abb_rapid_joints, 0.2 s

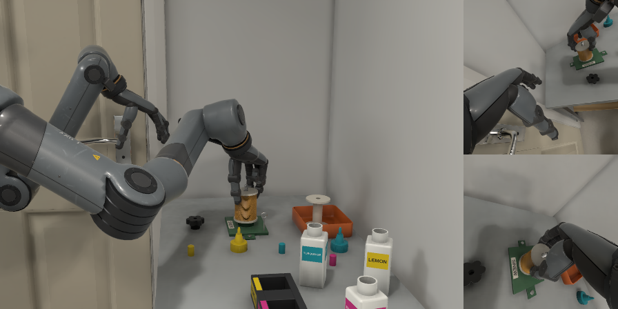R joints 43 37 -40 96 42 -69 25, 658 -99 931, 0 0 -100, 91 42 0, 43, tips 17 16 124, 26 75 125, 6 76 125, -14 43 56. L joints 22 -3 -21 129 -12 -115 20, 493 113 1035, 0 0 -100, -100 0 0, 96, tips 17 13 122, 29 -106 123, 6 -107 125, -18 -107 121. Torso joints 658. Base. Camera 48 -1073 1300, 49 84 -23, 86 -51 0
T_ROB_R: MoveAbsJ [43.0,37.3,-40.3,96.1,41.6,-69.1,25.5], vmax, fine, tool0;
T_ROB_R: g_MoveTo 43.1;
T_ROB_R: Set_thumb [16.7,16.2,123.6];
T_ROB_R: Set_index [26.1,75.3,124.6];
T_ROB_R: Set_middle [5.6,76.5,124.6];
T_ROB_R: Set_ring [-13.5,42.5,56.1];
T_ROB_L: MoveAbsJ [21.8,-3.0,-20.9,128.5,-12.2,-114.9,20.1], vmax, fine, tool0;
T_ROB_L: g_MoveTo 96.0;
T_ROB_L: Set_thumb [16.8,12.6,122.0];
T_ROB_L: Set_index [29.1,-106.0,123.5];
T_ROB_L: Set_middle [5.6,-106.9,124.6];
T_ROB_L: Set_ring [-18.0,-107.0,121.0];
Set_torso [657.8];
Set_base [0.0,0.0,0.0];

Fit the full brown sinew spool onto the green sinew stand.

T_ROB_R: MoveAbsJ [43.0,37.2,-40.4,95.8,41.7,-69.0,25.3], vmax, fine, tool0;
T_ROB_R: g_MoveTo 28.7;
T_ROB_R: Set_thumb [16.7,19.2,123.6];
T_ROB_R: Set_index [26.1,73.2,124.5];
T_ROB_R: Set_middle [5.6,74.4,124.6];
T_ROB_R: Set_ring [-13.4,42.6,56.0];
T_ROB_L: MoveAbsJ [21.8,-3.0,-20.8,128.4,-12.2,-114.9,20.1], vmax, fine, tool0;
